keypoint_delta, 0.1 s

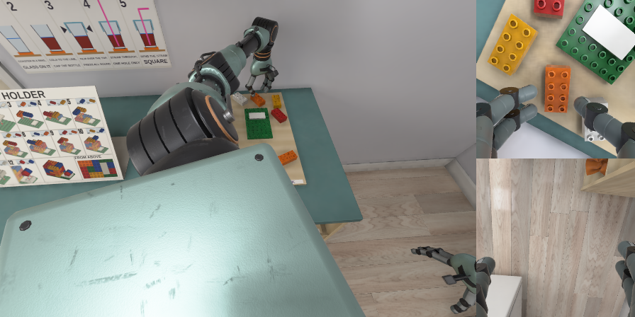R 552 695 73, -2 100 3, -23 -4 97, 126, tips 0 -75 146, 12 74 147, -12 74 147. L 84 588 737, 0 100 0, -82 0 -57, 39, tips 0 28 145, 12 -27 147, -12 -27 147. Base. Head 71 55. Camera 1452, 0 83 56, 100 0 0

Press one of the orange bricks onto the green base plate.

R500500500i500500500m500500500 L500524499506501504493501496t500497501i500506500m500505500 B500500500
